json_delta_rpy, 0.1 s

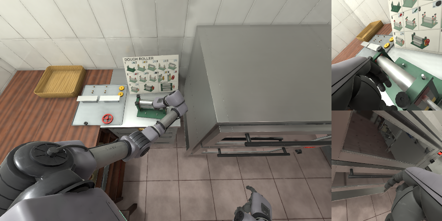R 390 -290 218, 0 0 -100, 100 0 0, 62, tips 15 -6 124, 25 99 125, 5 44 74, -11 40 66, -27 37 59. L 497 367 144, 0 -1 -100, 37 -93 1, 35, tips 14 -22 124, 23 -72 125, 5 -72 125, -11 -40 66, -27 -37 59. Base. Head 43 63. Camera 206 43 939, 33 31 -89, 68 -73 0

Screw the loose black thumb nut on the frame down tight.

{"left": {"position": {"x": 11.4, "y": -1.7, "z": 0.1}, "grip": 0.36}}
